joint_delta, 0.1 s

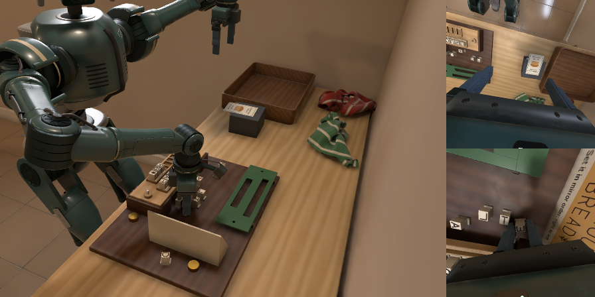R joints 92 38 -110 102 -92 72 38, 449 -156 39, 0 0 -100, 44 -90 0, 26. L joints 122 63 -88 113 -63 112 -124, 356 278 335, 0 0 -100, 0 100 0, 110. Torso joints 362. Base. Camera 781 -811 715, -29 78 -55, 92 38 6

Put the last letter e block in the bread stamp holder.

R500500500500500500505474
